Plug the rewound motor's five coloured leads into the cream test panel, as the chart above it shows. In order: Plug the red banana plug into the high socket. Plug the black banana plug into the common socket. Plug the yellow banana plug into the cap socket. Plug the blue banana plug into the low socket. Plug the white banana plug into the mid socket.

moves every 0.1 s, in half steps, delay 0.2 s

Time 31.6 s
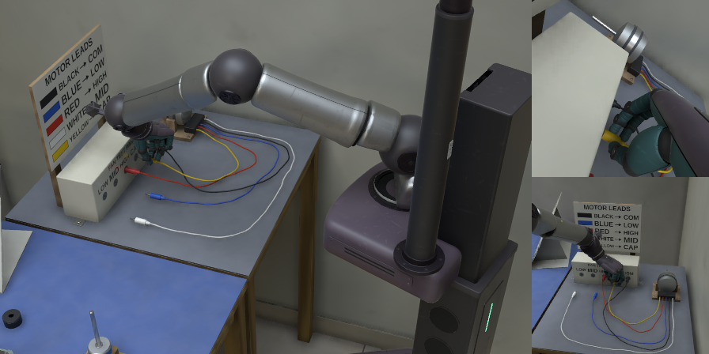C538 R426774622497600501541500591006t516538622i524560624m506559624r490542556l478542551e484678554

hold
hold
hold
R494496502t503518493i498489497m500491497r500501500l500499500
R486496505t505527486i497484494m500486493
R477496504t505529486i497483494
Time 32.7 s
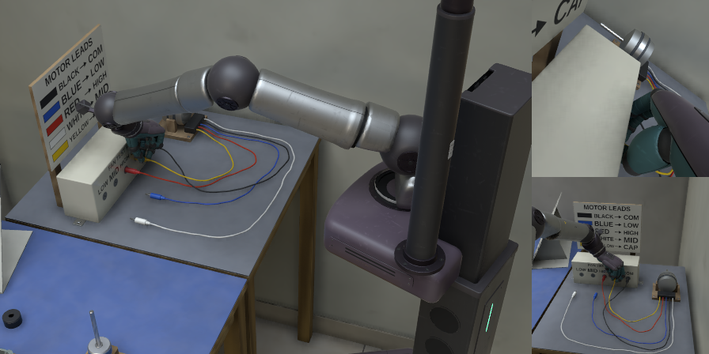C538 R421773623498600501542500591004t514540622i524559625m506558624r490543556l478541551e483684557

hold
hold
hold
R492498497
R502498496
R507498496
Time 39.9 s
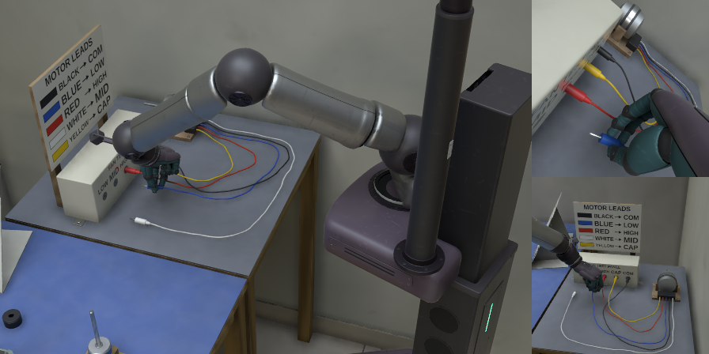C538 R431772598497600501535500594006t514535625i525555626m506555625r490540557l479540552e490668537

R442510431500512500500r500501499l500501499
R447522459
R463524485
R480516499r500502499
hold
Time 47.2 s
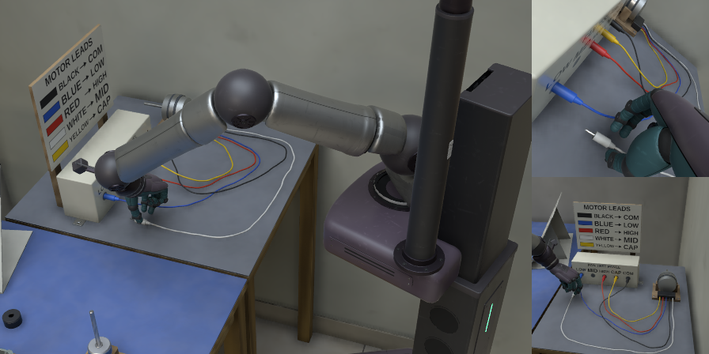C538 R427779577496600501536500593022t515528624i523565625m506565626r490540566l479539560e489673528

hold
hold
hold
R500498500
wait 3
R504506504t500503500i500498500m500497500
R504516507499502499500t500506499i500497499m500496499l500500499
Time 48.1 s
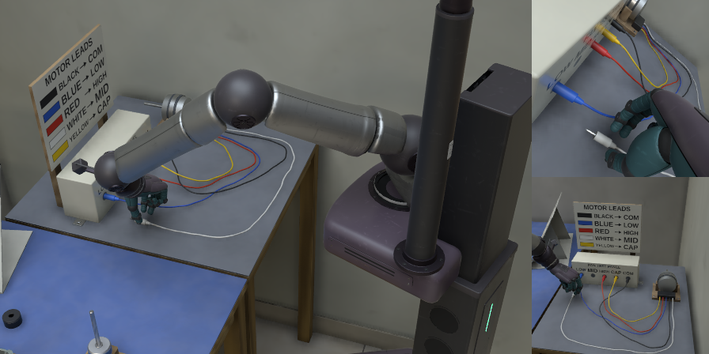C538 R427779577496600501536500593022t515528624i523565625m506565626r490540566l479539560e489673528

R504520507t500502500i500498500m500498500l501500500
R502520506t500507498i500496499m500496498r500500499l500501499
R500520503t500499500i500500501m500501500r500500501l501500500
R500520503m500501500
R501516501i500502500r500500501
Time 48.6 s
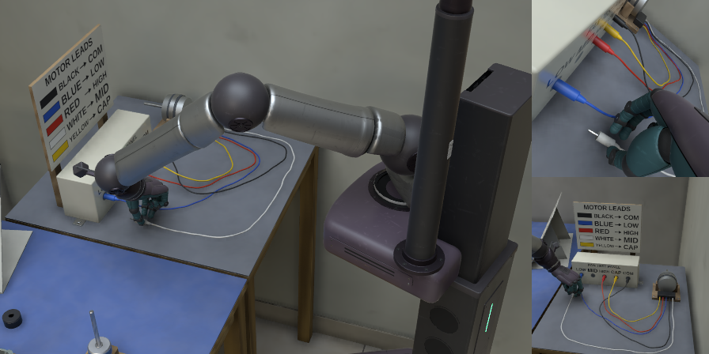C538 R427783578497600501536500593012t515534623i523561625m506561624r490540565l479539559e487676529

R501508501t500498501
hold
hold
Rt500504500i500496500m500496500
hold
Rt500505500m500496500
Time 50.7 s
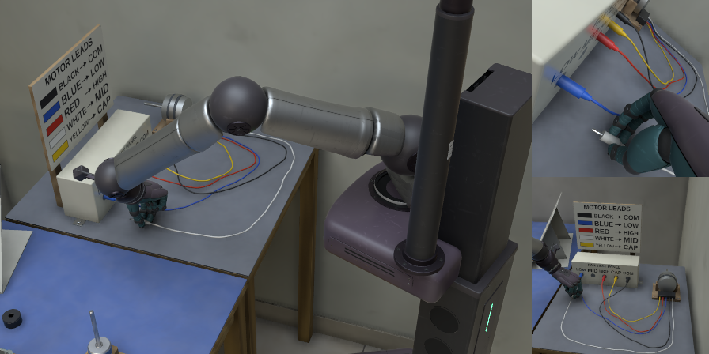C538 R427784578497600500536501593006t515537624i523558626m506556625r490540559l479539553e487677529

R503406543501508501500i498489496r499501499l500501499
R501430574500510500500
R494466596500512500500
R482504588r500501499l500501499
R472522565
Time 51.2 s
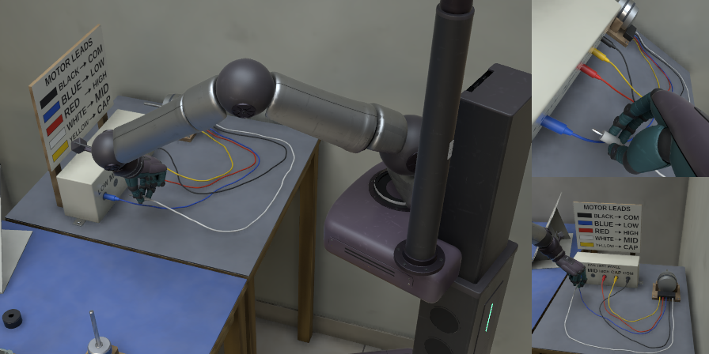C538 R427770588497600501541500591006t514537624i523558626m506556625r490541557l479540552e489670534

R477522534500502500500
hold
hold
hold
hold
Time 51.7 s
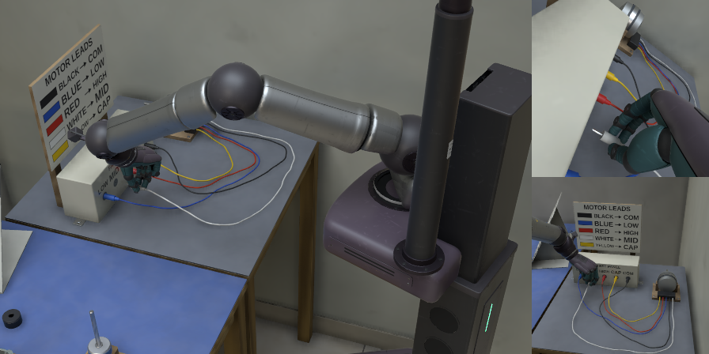C538 R422774596497600501543500590006t514537624i523558626m506556625r490542556l478541551e485677540

R490496504501494501500
R478496506501490501500
R473496508501490501500
R474498510
R478498509
R483498507
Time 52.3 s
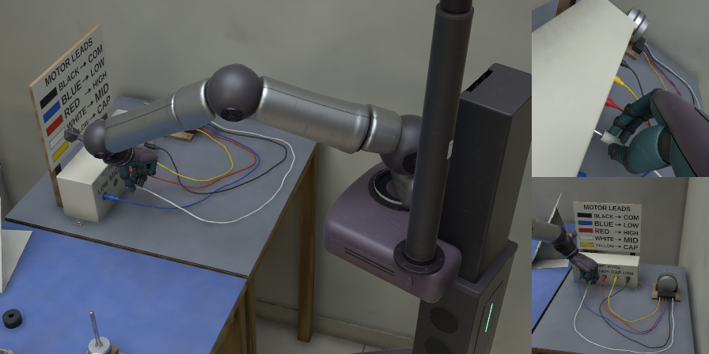C538 R419773597497600502539500592006t514537624i523558626m506556625r490542556l478541551e484679541

R488498505
hold
hold
hold
hold
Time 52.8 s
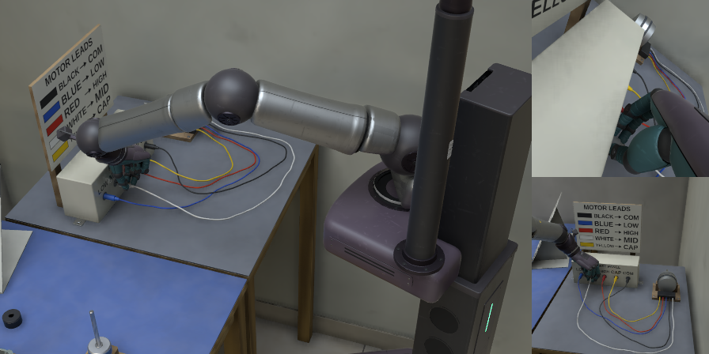C538 R416773598497600502539500592006t514537624i523558626m506557625r490542556l478541551e483681542

R494498502t505530486i498485494m499486492r500501500
R487496503t506535482i497482492m499483490l500501500
R479496503t506536481
R476496503
R473496503t507535482
R473498503
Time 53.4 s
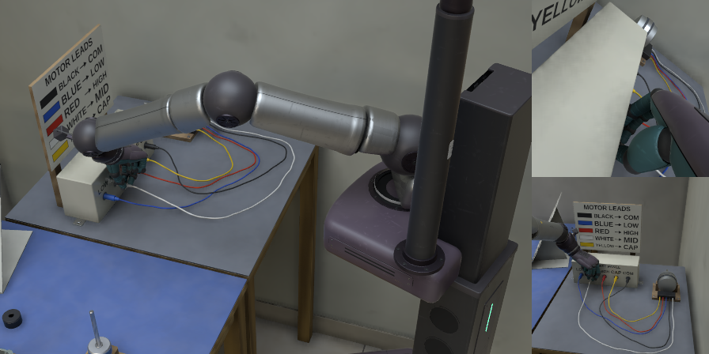C538 R413773599497600502539500592004t514538624i522558626m506556625r490543556l478542551e482684544

R476496500
hold
hold
hold
hold
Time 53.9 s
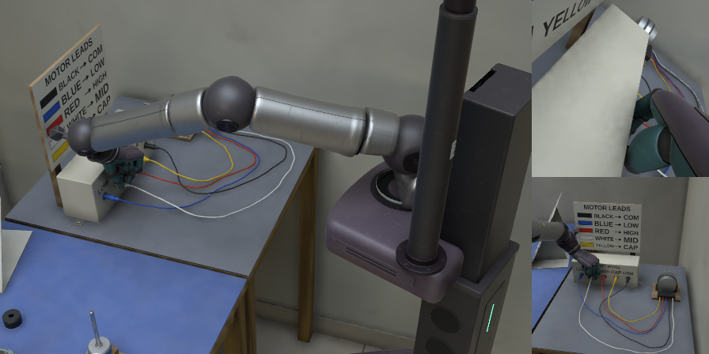C538 R412773599499600502540499592004t512539624i522558626m505557625r490543556l478542551e481687545

R490496498
R500496497
R507498496
R510498496
R509498495
Rt506534482
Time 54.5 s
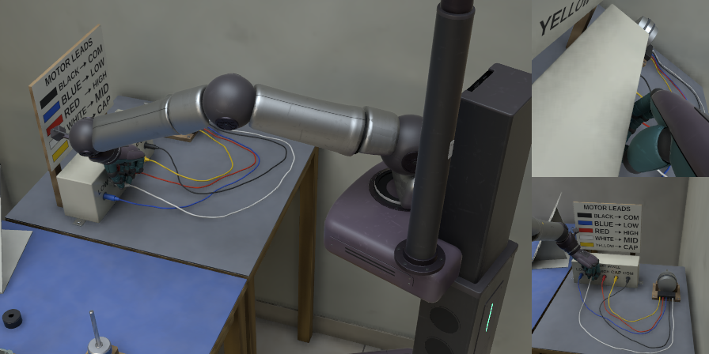C538 R413773599497600502539499592004t514539624i522558626m506557625r490543556l478542551e482684544

hold
R506498498
hold
hold
R503498500
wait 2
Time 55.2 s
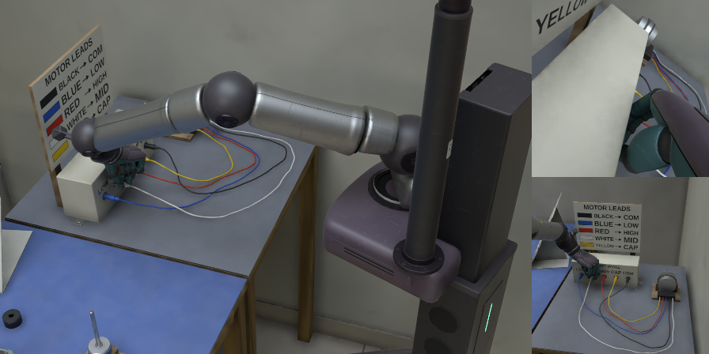C538 R413773599496600502538500592004t514539624i522559626m506557625r490543556l478542551e482683543

Rt504534482m499483491
R503498500
hold
hold
hold
Rt506533483
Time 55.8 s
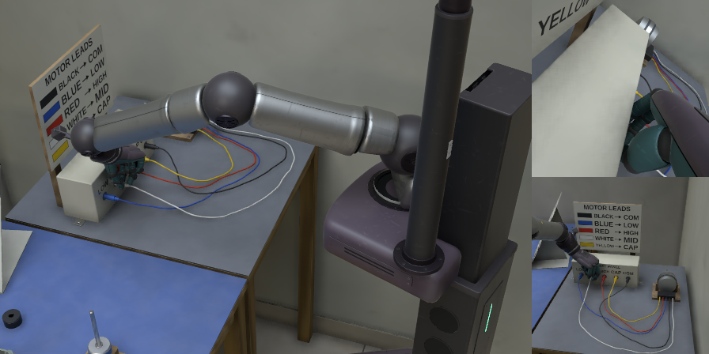C538 R413773599496600502538500592004t513538624i522558626m502556625r490543556l478542551e482683543

Rt505523490i499488495m503488494r500499502l501499502
Rt503504498i501499498m504499498r500499504l501499503
Rt502491500i501506499m503507500r500498508l501498507
Rt501490500i501507500m502509500r500499505l501498506
Rt501490501i501506501m502509501
Rt500495501i500502501m501504501r500500502l500499502
Rt500499500m501500500r500500502
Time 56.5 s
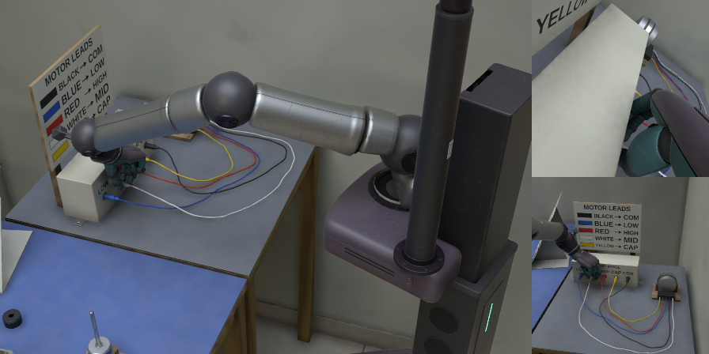C538 R413773599497600502538500592019t515530624i523564625m505564625r490541563l479539558e482683543

Rt500501500i500499500r500500502l500500501
hold
R507492499r500500501
R519472491
R535448479
R555426459
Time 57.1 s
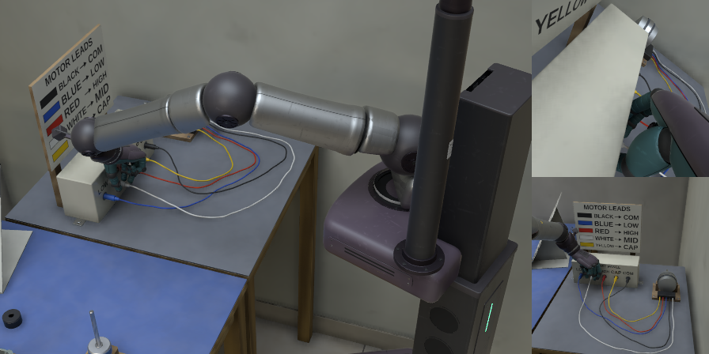C538 R414772599497600502539500592022t515528624i524565626m507565625r490541566l479539559e483682543

R572416442
R584414429500502500500
R587416426
R579426430
R566438442499502499500
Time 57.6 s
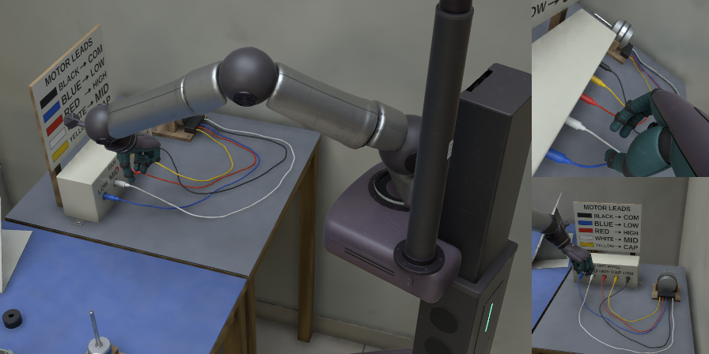C538 R427757587496600502539500592022t515528624i524565626m507565625r490541566l479539559e494662533

R545462463
R524480482
hold
hold
hold
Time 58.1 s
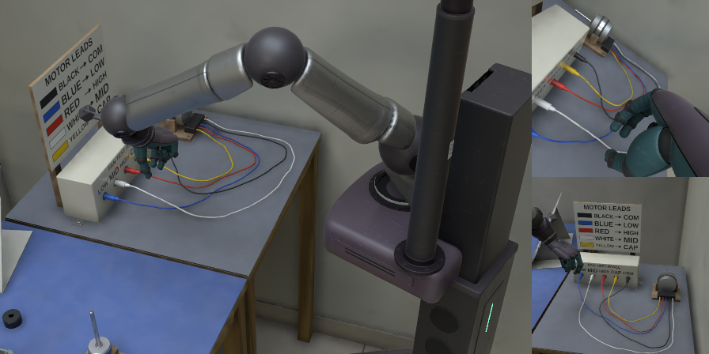C538 R435749580496600501540500592022t515528624i524565626m507565625r490541566l479539559e502653528

hold
hold
hold
hold
hold
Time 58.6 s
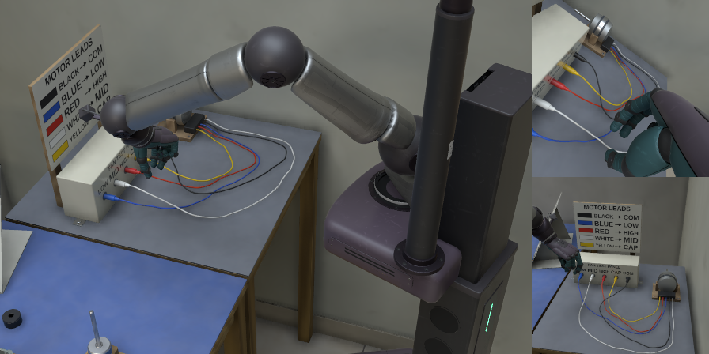C538 R435749580497600501540500592022t515528624i524565626m507565625r490541566l479539559e502653528

hold
hold
hold
hold
hold
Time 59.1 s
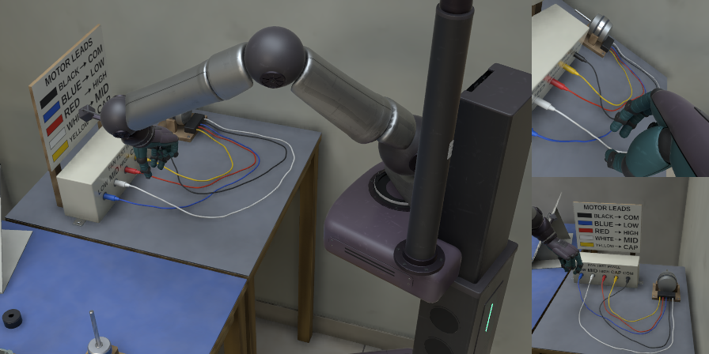C538 R435749580497600501540500592022t515528624i524565626m507565625r490541566l479539559e502653528

done
